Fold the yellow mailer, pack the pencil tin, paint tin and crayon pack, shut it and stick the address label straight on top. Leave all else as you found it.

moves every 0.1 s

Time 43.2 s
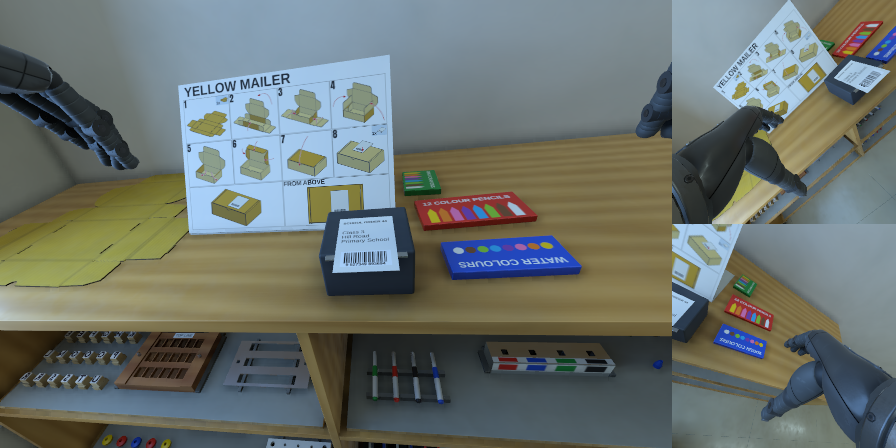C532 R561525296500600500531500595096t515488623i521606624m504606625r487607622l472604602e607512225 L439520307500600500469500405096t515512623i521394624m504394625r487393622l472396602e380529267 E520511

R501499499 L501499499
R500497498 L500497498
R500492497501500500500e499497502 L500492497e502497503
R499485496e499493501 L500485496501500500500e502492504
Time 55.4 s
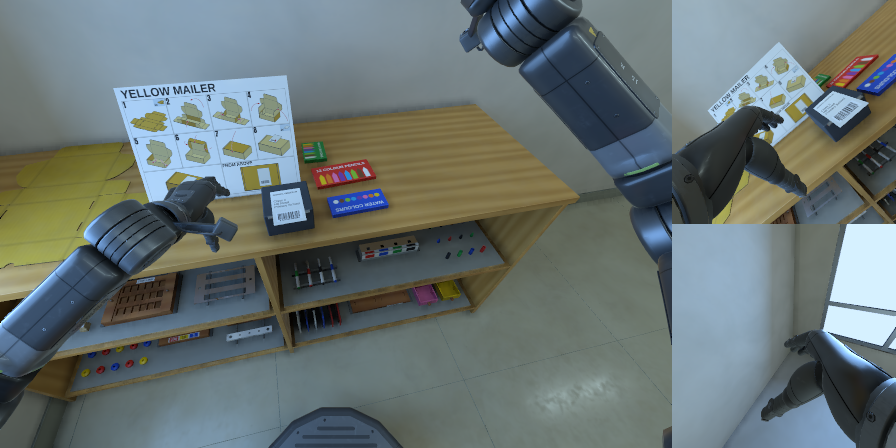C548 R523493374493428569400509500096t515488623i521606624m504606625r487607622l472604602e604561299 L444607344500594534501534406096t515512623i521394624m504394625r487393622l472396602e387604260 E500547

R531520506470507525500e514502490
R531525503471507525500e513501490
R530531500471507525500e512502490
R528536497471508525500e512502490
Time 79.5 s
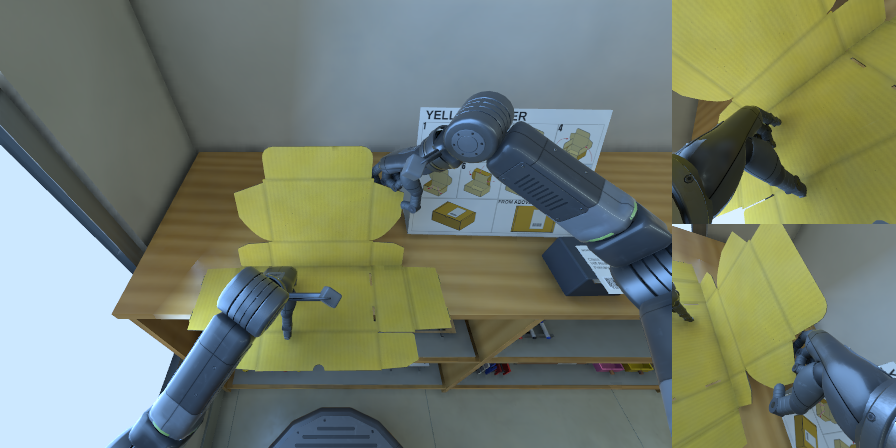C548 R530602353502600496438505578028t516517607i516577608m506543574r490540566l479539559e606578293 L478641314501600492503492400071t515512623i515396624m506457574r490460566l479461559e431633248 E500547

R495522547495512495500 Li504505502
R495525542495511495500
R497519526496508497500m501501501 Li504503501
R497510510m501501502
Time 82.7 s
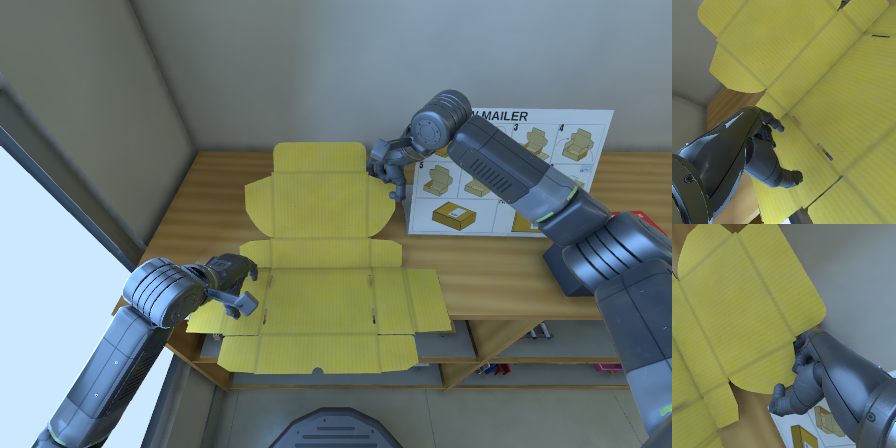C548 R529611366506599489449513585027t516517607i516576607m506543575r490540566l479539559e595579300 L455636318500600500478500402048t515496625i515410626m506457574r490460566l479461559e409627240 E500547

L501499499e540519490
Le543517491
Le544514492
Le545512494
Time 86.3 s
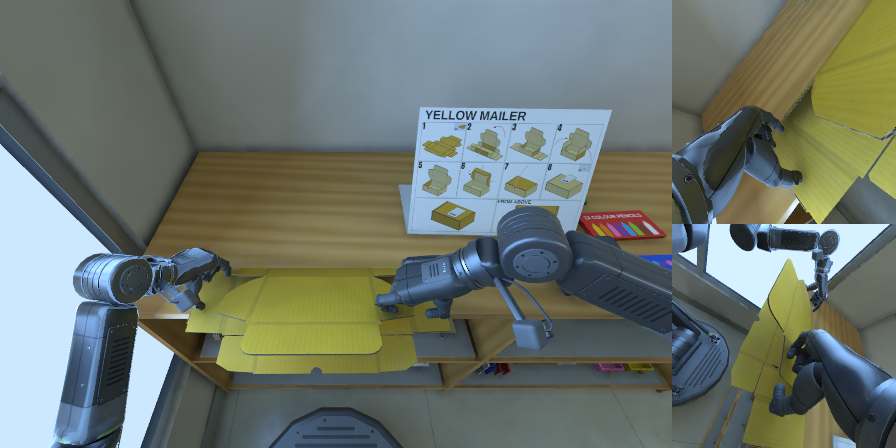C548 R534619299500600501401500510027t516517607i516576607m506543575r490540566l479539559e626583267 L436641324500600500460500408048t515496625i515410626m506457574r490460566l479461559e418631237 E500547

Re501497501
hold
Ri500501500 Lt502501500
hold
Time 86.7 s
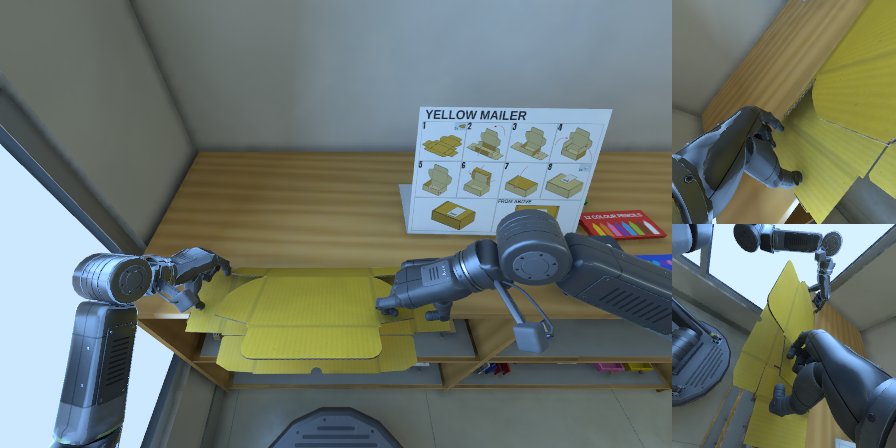C548 R533619299500600501400500510027t516517607i516575607m506543575r490540566l479539559e627582267 L436641324500600501460500408048t515496624i515410626m506457574r490460566l479461559e418631237 E500547

Li500498500
Ri500501500
hold
hold
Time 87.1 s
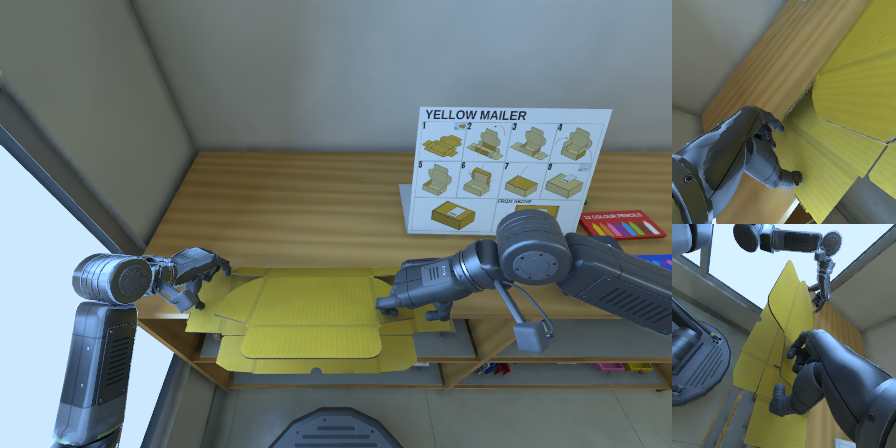C548 R534619299500600500400500510027t516517607i516576607m506543575r490540566l479539559e627582267 L436641324500600501460501408048t515497624i515410626m506457574r490460566l479461559e418631237 E500547

Ri500501501
Ri500502501
Lt503501500
hold
Li500497499
hold
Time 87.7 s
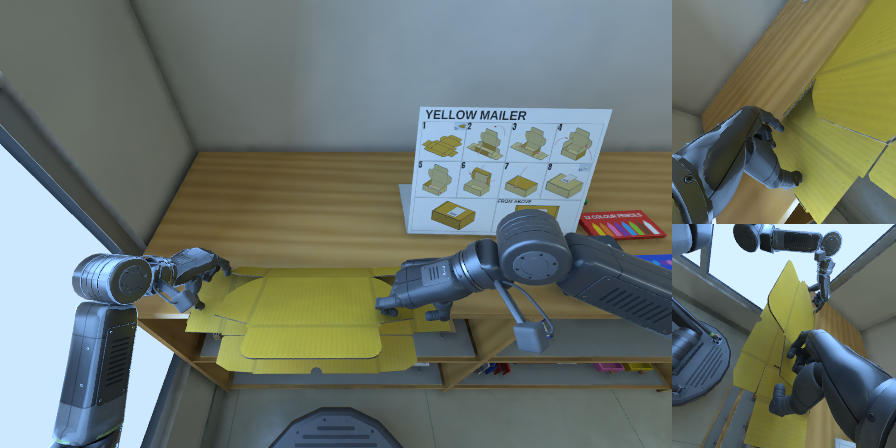C548 R534619299500600500400500510028t516517607i516576607m506543575r490540566l479539559e627582267 L436641324500600501460501408048t515497624i515410625m506457574r490460566l479461559e418631237 E500547

hold
R497483514500507499500
R496466527500515499500i499501501
R496462536500520500500 Li500498501
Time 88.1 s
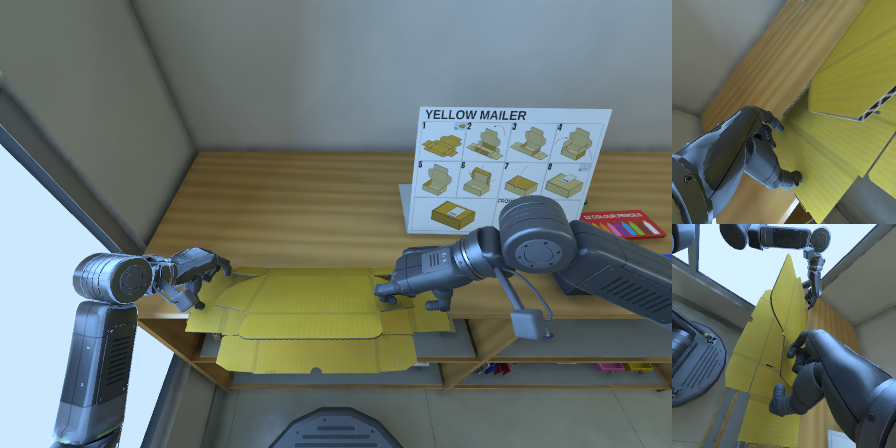C548 R533613304500600501402500519028t516517607i516577608m506543575r490540566l479539559e625581270 L436641324500600500460500408048t515496624i515409625m506457574r490460566l479461559e417631237 E500547

R496468537499521500500 Lt503502501
R496475538499520500500
R496479539500520500500
R496485539501520500500
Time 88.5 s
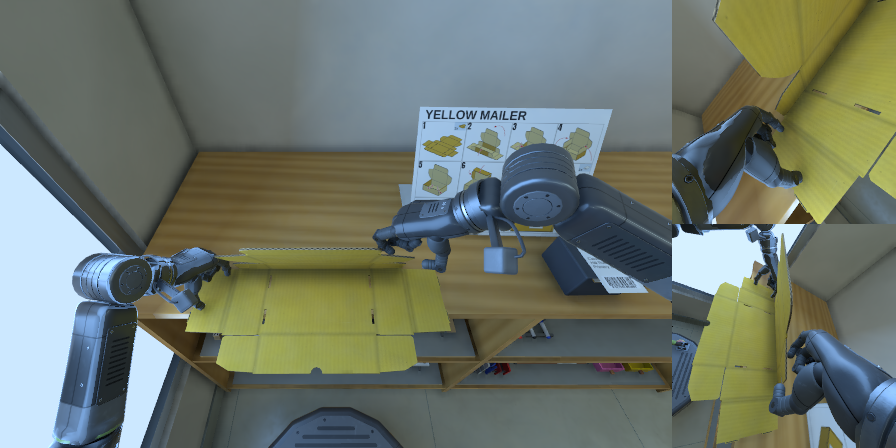C548 R532602318500600500411500546028t516517607i516578608m506543575r490540566l479539559e621578279 L436641324500600501460501408048t515497625i515410626m506457574r490460566l479461559e418631237 E500547

R496490540501520500500i500499500
R495494540500519500500
R496496542500519499500
R497499549499517498500 Li500497499
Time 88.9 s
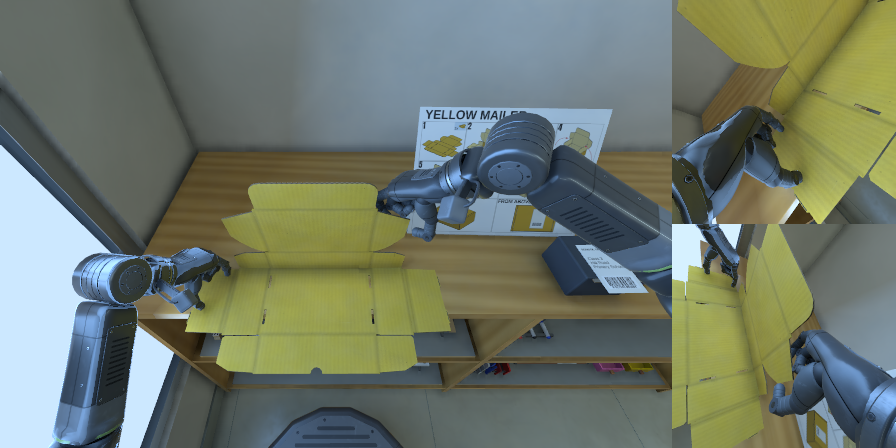C548 R531599334500600500427500568028t516517607i516577608m506543575r490540566l479539559e614578286 L436641324500600501460500408048t515496625i515410626m506457574r490460566l479461559e418631237 E500547

R501502551498514498500i500500499
R518503542498510498500
R537503526500506498500 L499510499t503502500i500497500
R545510505501506500500e529497472 L497495500i500496500
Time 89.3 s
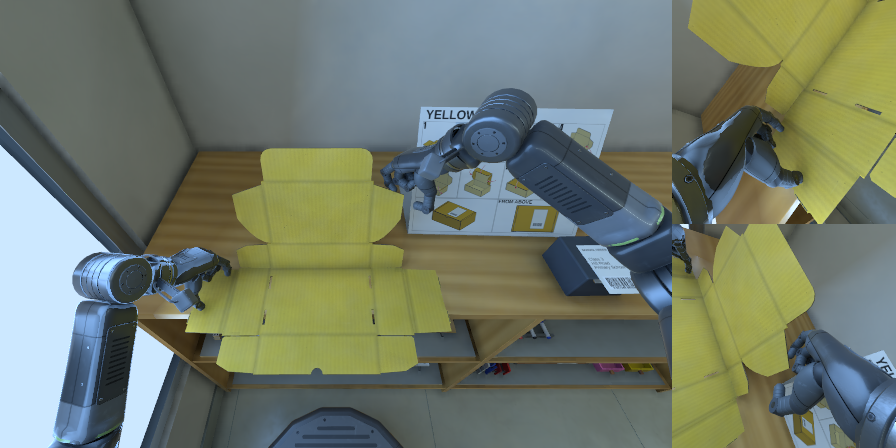C548 R538600349502600497438504578028t516517607i516577607m506543575r490540566l479539559e612577289 L436641324500600500460500408049t515497625i515410625m506457574r490460566l479461559e418631237 E500547

R542521488502507501500 L495477502500500500500
R536529475502509501500 L493456506t499500500i500499500
R531530471502509501500 L492449507t498499500i500502500
R520520479501507501500 L494464504i500503500
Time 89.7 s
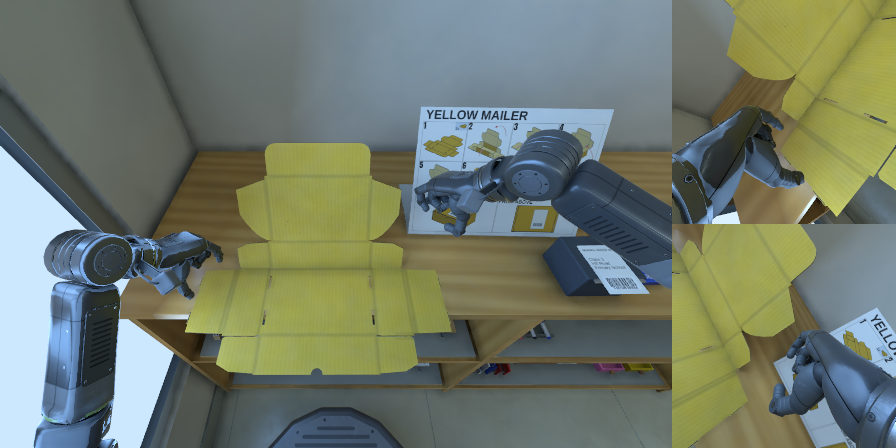C548 R553610342501600500447501585028t516517607i516577607m506543575r490540566l479539559e625578273 L434627325500600500460500408051t516498625i515408625m506457574r490460566l479461559e414628246 E500547

R508508491 Lt499499500
L499498500
hold
R499500500
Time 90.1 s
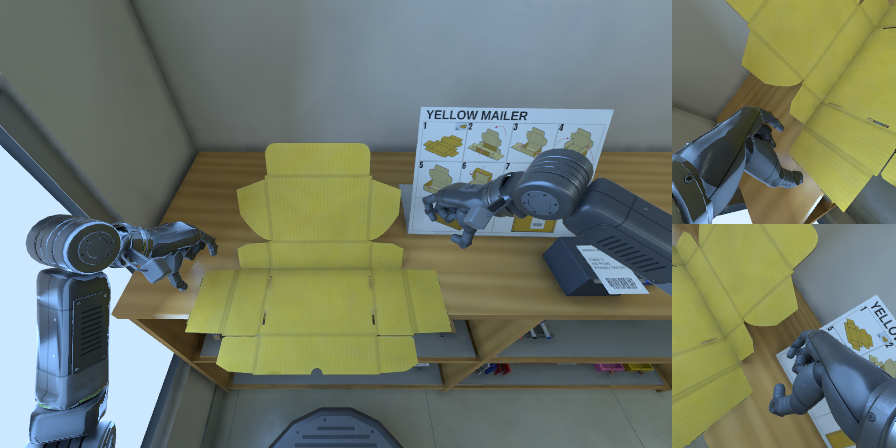C548 R556612340500600500450500587028t516517607i516577607m506543575r490540566l479539559e627578269 L433623326500600500460500408049t515497625i515410625m506457574r490460566l479461559e412627249 E500547

hold
hold
R500501500
hold
hold
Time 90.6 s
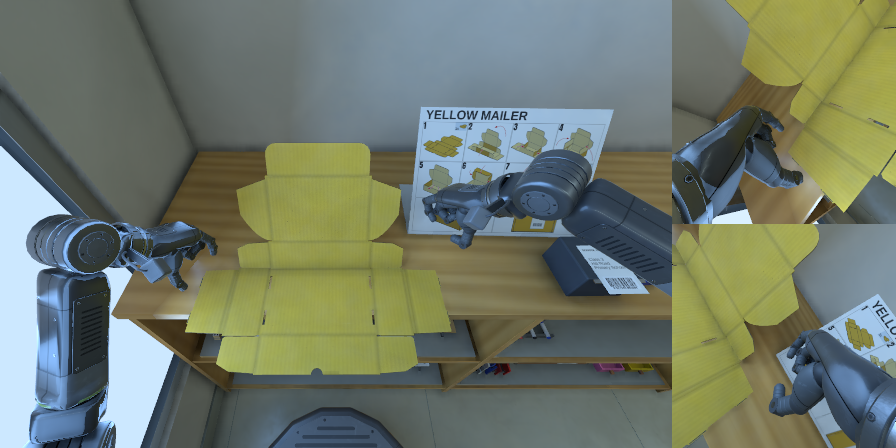C548 R556613340500600500450500587028t516517607i516577607m506543575r490540566l479539559e627578269 L433623326500600500460500408049t515497625i515410625m506457574r490460566l479461559e412627249 E500547

hold
B499500500
B491497500
B478493500
R501498496501500500500 B464489501
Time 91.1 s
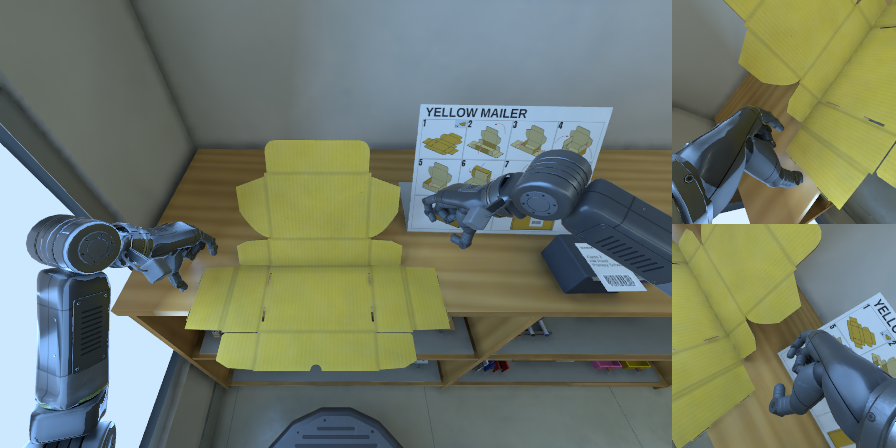C549 R556613339500600499450501586028t516517607i516577607m506543575r490540566l479539559e628578266 L433624325500600499460499408049t515497625i515410625m506457574r490460566l479461559e413627246 E500547

B453487501
B447485501
B450486500
B457488500
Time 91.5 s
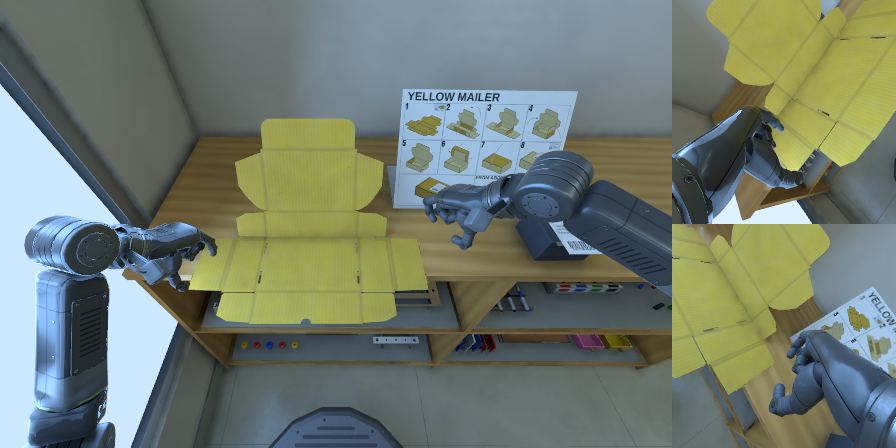C548 R555612340500600501450499587028t516517607i516577607m506543575r490540566l479539559e627578271 L433623326500600501460500408049t515497625i515410625m506457574r490460566l479461559e412627250 E500547

B468491500
B484495501
hold
hold
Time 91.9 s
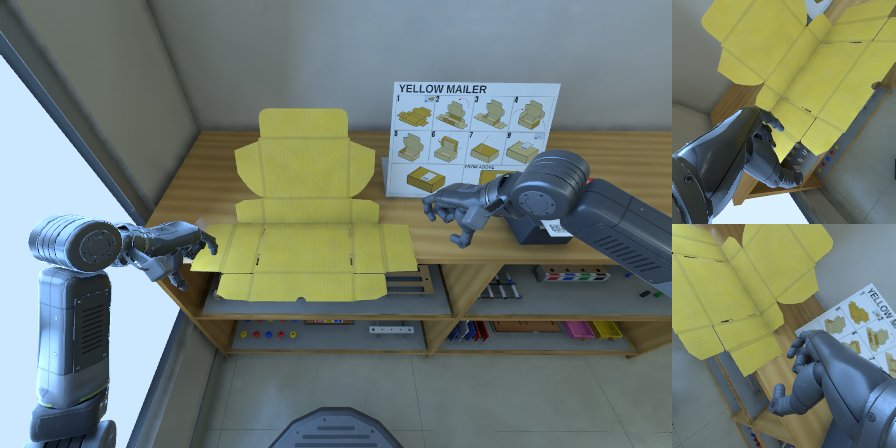C548 R555612341500600501450499586028t516517607i516577607m506543575r490540566l479539559e626578272 L433623327500600500460500408049t515497625i515410625m506457574r490460566l479461559e412627252 E500547

hold
hold
hold
hold
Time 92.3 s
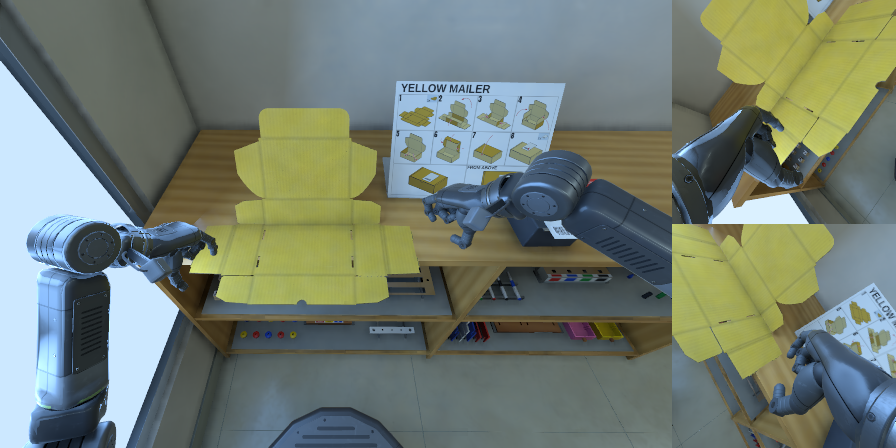C548 R556613340500600500450500587028t516517607i516577607m506543575r490540566l479539559e627578269 L433623326500600500460500408049t515497625i515410625m506457574r490460566l479461559e412627249 E500547

hold
hold
R487504495502503501500 L508501507500508500500
R475509490504505502500 L518503513500515500500
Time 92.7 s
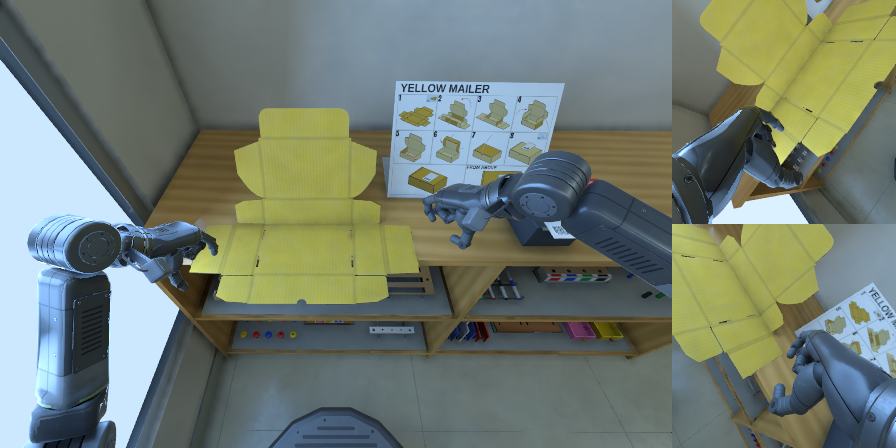C548 R554613339500600501451499587028t516517607i516577607m506543575r490540566l479539559e627579269 L434624327500600500457500410049t515497625i515410625m506457574r490460566l479461559e412627250 E500547

R467512486506506502500 L523504516500520500500
R467511487506506502500 L522504516500520500500
R467511487506507502500 L522503517500520500500
R468511487506507502500 L523503517500519499500
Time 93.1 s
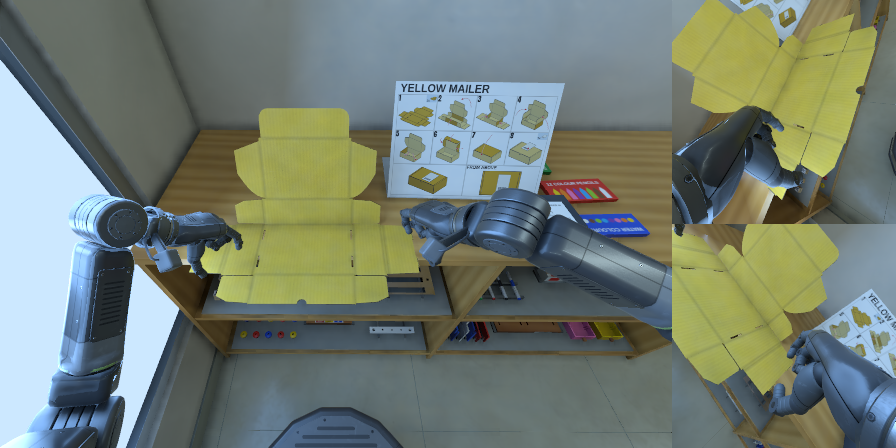C548 R541618334497600509459491591028t516517607i516577607m506543575r490540566l479539559e621587272 L443625333499600500434499425049t515497625i515410625m506457574r490460566l479461559e413624258 E500547

R468512487505506502500 L523504516500519499500
R468512486505506502500 L523504516501520499500
R468512487506506502500 L523504516501520500500
R468511487506506502500 L523503516500520500500
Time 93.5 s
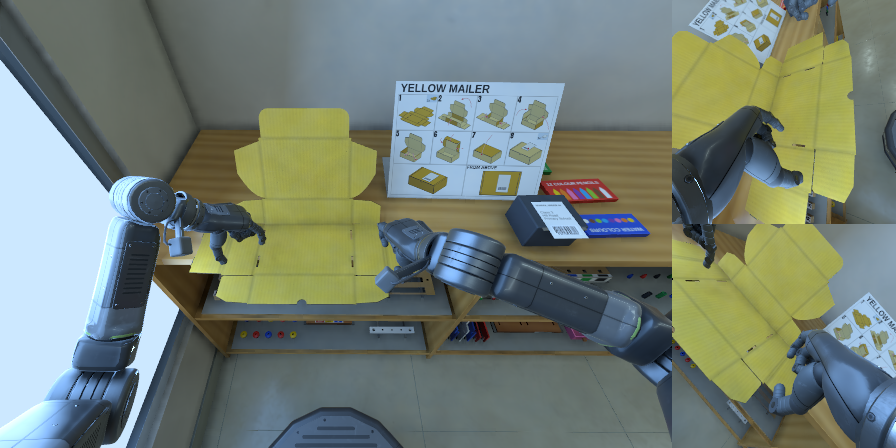C548 R528623330496598517468482593028t516517607i516577607m506543575r490540566l479539559e612598275 L453627340500600500416500446049t515497625i515410625m506457574r490460566l479461559e415621268 E500547

R468512487505507502500e469527507 L522503516500519500500
R467512486505507502500e467526506 L523503516500519500500
R468511486506506501500 L523504515500519499500
R468511486506506501500 L523503515501520499500
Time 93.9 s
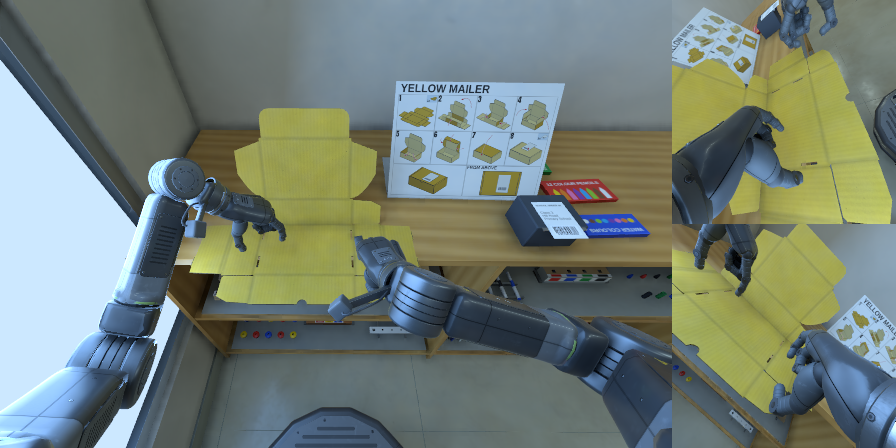C548 R515628325495597525477475594028t516517607i516577607m506543575r490540566l479539559e599608277 L462629347500600499404500471049t515497625i515410625m506457574r490460566l479461559e420616278 E500547

R468512487506506502500 L523503515501520500500
R468513487505506502500 L521504515501518500500
R472518489504505502500e470518496 L517507512500514500500
R475523491503504501500 L512511508500510500500
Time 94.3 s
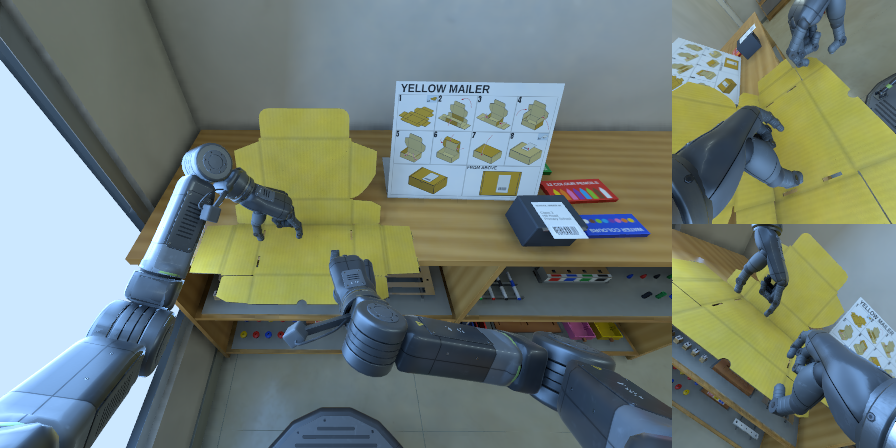C548 R503634320495595532485468593028t516517607i516577607m506543575r490540566l479539559e585618276 L470632353500600500400500495049t515497625i515410625m506457574r490460566l479461559e426611287 E500547

R478529494 L506515504
R481531497 L502517500
R486526503 L500517499
R492517510 L500515499
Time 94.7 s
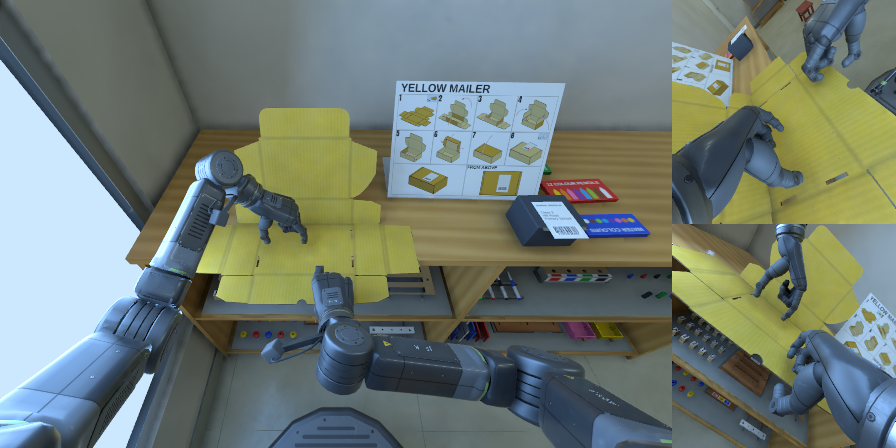C548 R495645319496594533487466593028t516517607i516577607m506543575r490540566l479539559e579622273 L472638354500600500400500500049t515497625i515410625m506457574r490460566l479461559e428611287 E500547

R496507517e498496507 L501514499
R499500520e499493511 L501511499
R500487516497500500500e498491514 L500510499
R501476511493500499500 Lt499498500
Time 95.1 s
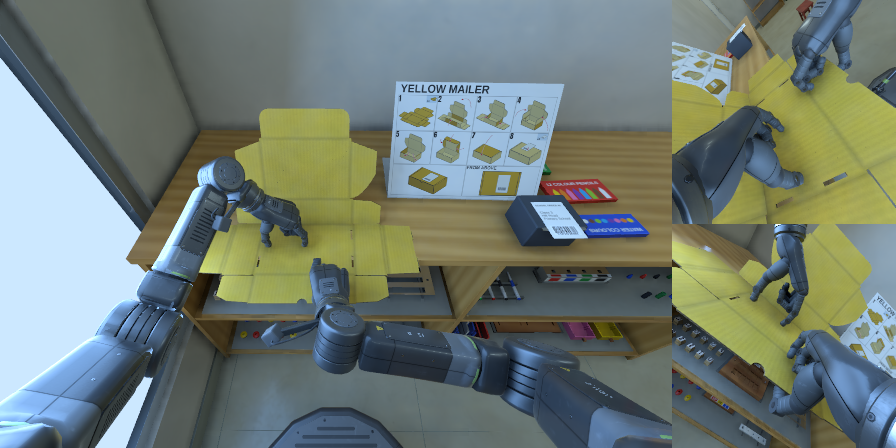C548 R494646327496595532487468594028t516517607i516577607m506543575r490540566l479539559e577620277 L472641355500600500400500500050t516499624i515411625m506457574r490460566l479461559e428612288 E500547

R500470511490500499500
R500471516489500499500 Lt499497500i499498501
R500473522490500499500t499502498
R500478527491500499500t499503498 Lt499497500
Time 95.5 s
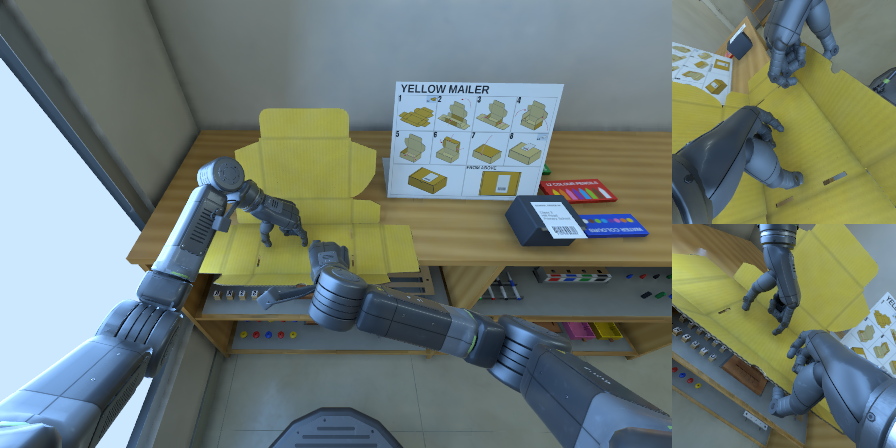C548 R494637330497598521486479597029t516515608i516577607m506543575r490540566l479539559e574616284 L472641355501600501400501500049t515498624i515410626m506457574r490460566l479461559e428612287 E500547

R500484531492500499500 L500510499t499497500
R500490533493500499500t500503498e492485519 Lt500494500i501501500
R500497533494500499500e493486516 Lt500488500i501508500m500500498r500499498l500500498
R500504534495500499500 Lt501481500i502515500m500500497r500500497l501500497
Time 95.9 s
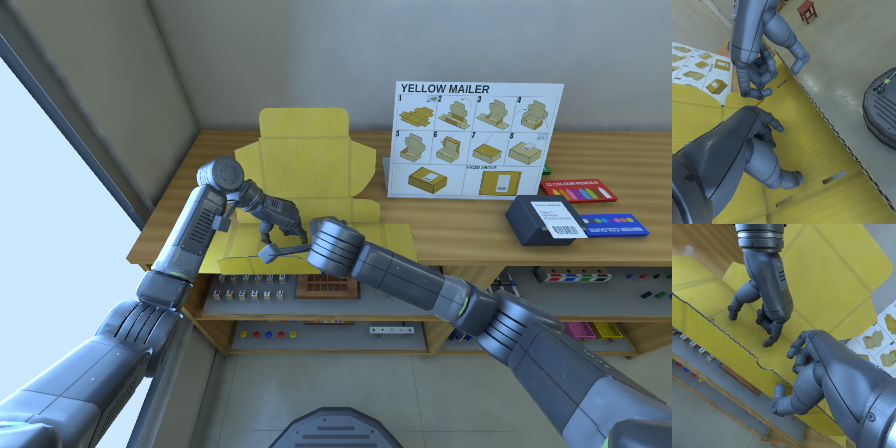C548 R494633343499600509486491599028t516517607i516577607m506543575r490540566l479539559e570610291 L472641355501600501400501500049t515497624i514410626m506457574r490460565l479461559e428612287 E500547

R500510531496500500500t500502498 Lm500500497
R501514527497500500500 Lt500487500i502512500m500500497r500500497l501499497
R501510518 Lt500494500i501506500m500500497r500500497
Lt500498500i501503500m500500497l500500498
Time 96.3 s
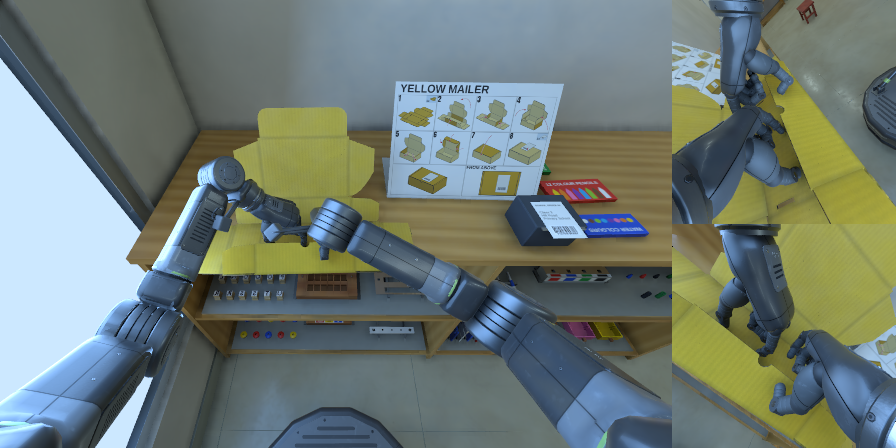C548 R494636352499600504486495599027t516518606i516577607m506543575r490540566l479539559e568608293 L472641355500600501400500499040t515491624i514415625m506457569r491460561l479460555e428612288 E500547

R501503505 Lt500500501i501500500m500500497r500500497l500500498
R501503504 Lt500501500i501499500r499499498l500499499
Rt499500499 Lt500502500i501498500m500499500r499499500
Lt501503500i502497500m500500502r500499502l500500502
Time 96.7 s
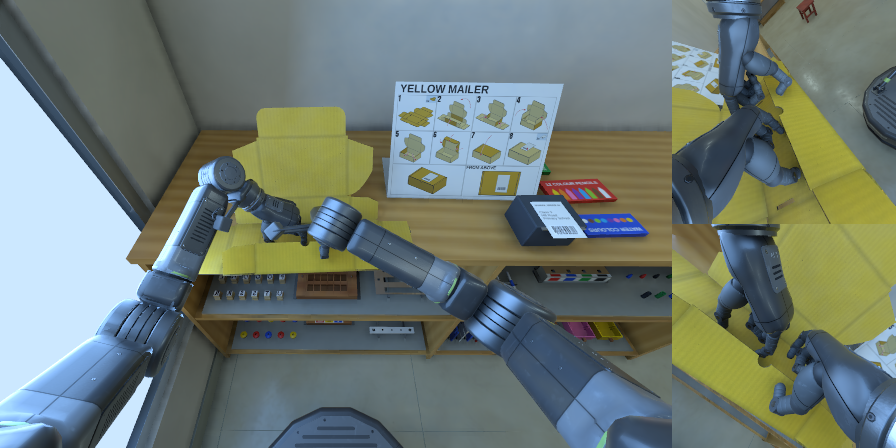C548 R494636352499600505486495599027t516518606i516577607m506543575r490540566l479539559e568608293 L472641355500600501400500499041t514491624i514415625m506456567r490459559l479459553e428612288 E500547

Lm500500503
Lt501504500i502496500r500500502l500501502
Rt500500499 Lm500500502r500500502l500501502
Lm500500502r500501502
Lm500500502l501500502
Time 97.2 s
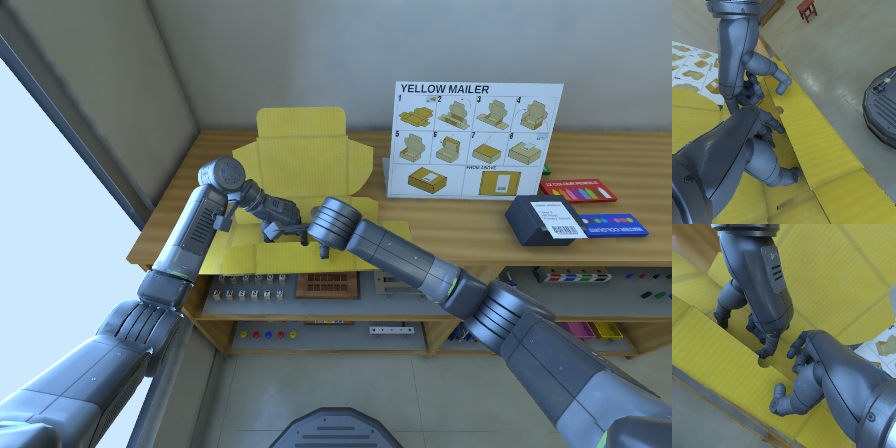C548 R494636352499600505486495599027t516517606i516577607m506543575r490540566l479539559e568608293 L472641355500600501400500499041t515491624i514414625m506456571r490460563l479461557e428612288 E500547

Lr500500501
Lm500500501r500500501
hold
Lm500500501
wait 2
R501495490502500500500t499494506i499505506 Lr500500501
R501488476503500500500t499487513i499511514
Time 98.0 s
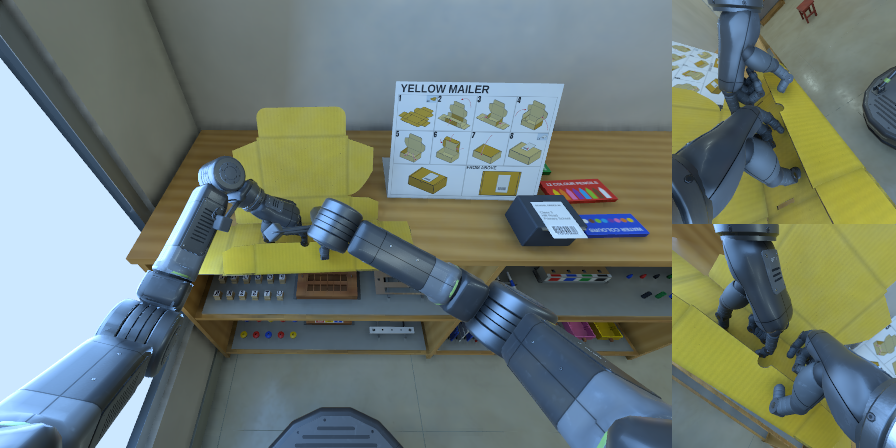C548 R494635351499600506486494599029t516517607i516578609m506543575r490540566l479539559e568608293 L472641355500600501400500499041t515491624i515414625m506456573r490460564l479460558e428612288 E500547

R501488465505500500500t498483517i500510516 L499510498499501500500t500505500
R501490462506500501500t495491512i500505510e509509490
R500486464506500501500t500499505i500502504e507506493
R502478472504499500500
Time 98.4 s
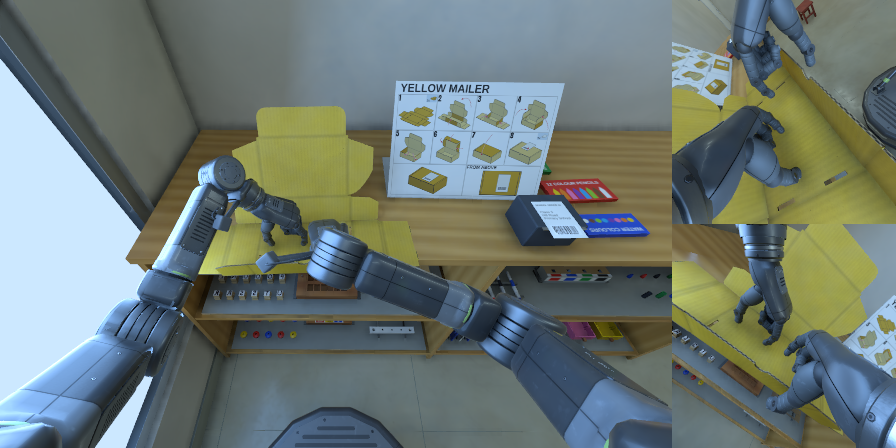C548 R494630337498599514486486598049t513502625i515589625m506543575r490540566l479539559e571612289 L472641355500600501400500500041t515492624i515414625m506456573r491460565l479460558e428611288 E500547

R511473483501496499500
R522473494499491499500
R534480502497487498500
R542487505496483498500t500499500
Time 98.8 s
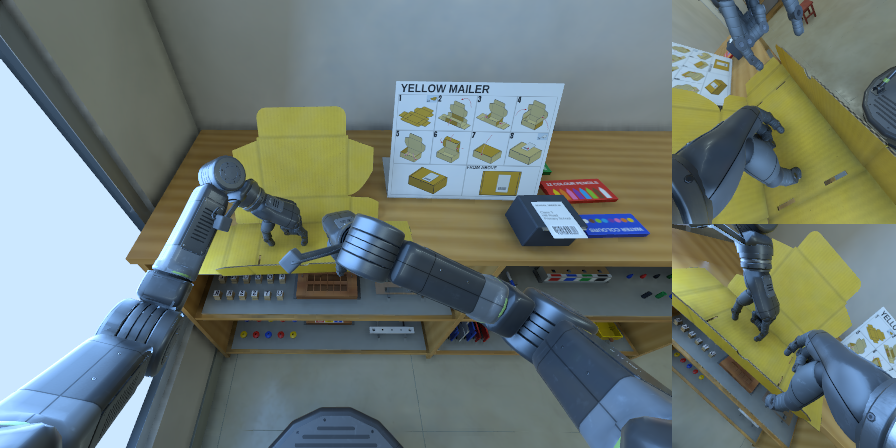C548 R502620333498599513475486596048t515504625i515590625m506543575r490540566l479539559e580608290 L472641355500600501400500500041t515491624i515414625m506456573r491460565l479460558e428611287 E500547

R546491506496482498500e556480489
R547491506496481498500
R546490507496481498500
R545491507496481498500
